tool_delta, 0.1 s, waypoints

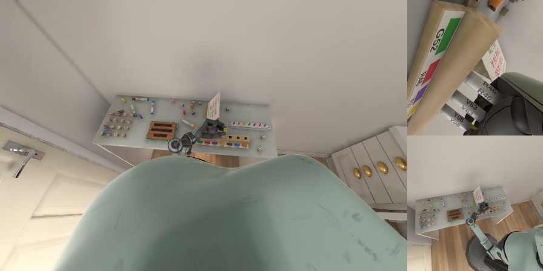R 102 635 365, 100 2 -8, 8 4 100, 9, tips 20 41 149, 31 70 150, 9 69 150, -13 52 67. Base. Head -33 62. Camera 739, 0 88 47, 100 0 0

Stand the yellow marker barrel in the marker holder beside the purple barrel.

R501500500500500500491t499500500i500499500m500499500r500500500 B500500500 E502500
